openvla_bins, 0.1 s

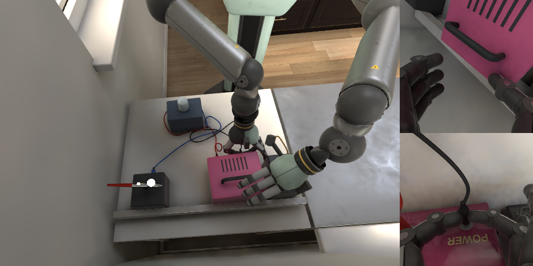R 147 77 713, 10 70 71, 99 -10 -4, 5, tips 0 -14 129, 23 78 145, 0 9 132, -23 78 145. L 148 150 546, -57 55 61, 71 -6 71, 59, tips 0 38 144, 23 -38 146, 0 -38 147, -23 -38 147. Base. Camera 1470, -6 -47 -88

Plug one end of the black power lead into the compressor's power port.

128 129 127 128 128 128 0 128 128 128 128 128 128 128 128 128 128 128 128 128 128 129 128 128 128 137 128 128 128 128 128 128 128 128 128 128 128 128 128 128 128
